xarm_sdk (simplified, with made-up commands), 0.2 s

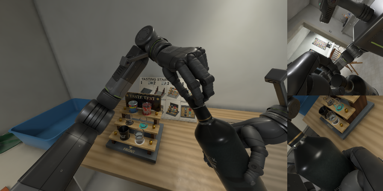R 320 -115 213, -77 47 -44, 64 55 -54, 58, tips 12 12 124, 20 84 125, 3 85 126, -13 90 122, -28 99 105. L 365 -37 350, -20 -53 -82, 84 33 -42, 22, tips 18 -28 124, 23 -67 126, 6 -64 125, -10 -43 56, -22 -42 51. Base. Head 14 17. Camera 153 21 446, 88 24 -41, 25 -97 -3
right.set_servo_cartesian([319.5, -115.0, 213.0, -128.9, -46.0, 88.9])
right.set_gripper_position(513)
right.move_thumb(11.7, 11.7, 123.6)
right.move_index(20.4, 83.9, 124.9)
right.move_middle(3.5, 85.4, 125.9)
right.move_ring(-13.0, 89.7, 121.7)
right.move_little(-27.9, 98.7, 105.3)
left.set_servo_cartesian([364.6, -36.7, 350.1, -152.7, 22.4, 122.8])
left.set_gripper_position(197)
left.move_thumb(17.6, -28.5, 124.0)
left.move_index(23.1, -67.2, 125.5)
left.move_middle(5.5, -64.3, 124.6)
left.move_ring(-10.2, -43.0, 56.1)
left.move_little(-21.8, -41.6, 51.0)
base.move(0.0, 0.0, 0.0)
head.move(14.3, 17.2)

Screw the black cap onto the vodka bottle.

right.set_servo_cartesian([319.7, -115.8, 215.0, -128.9, -45.9, 89.3])
right.set_gripper_position(382)
right.move_thumb(17.9, 48.5, 115.7)
right.move_index(20.1, 60.8, 122.1)
right.move_middle(3.7, 70.4, 122.9)
right.move_ring(-13.0, 84.7, 121.6)
right.move_little(-27.9, 99.3, 105.2)
left.set_servo_cartesian([363.9, -36.9, 349.9, -153.6, 22.6, 121.6])
left.set_gripper_position(65)
left.move_thumb(14.0, -60.0, 110.6)
left.move_index(20.9, -47.6, 118.9)
left.move_middle(5.5, -51.0, 118.4)
left.move_ring(-10.4, -43.3, 56.0)
left.move_little(-21.3, -41.1, 51.8)
base.move(0.1, 0.0, 0.0)
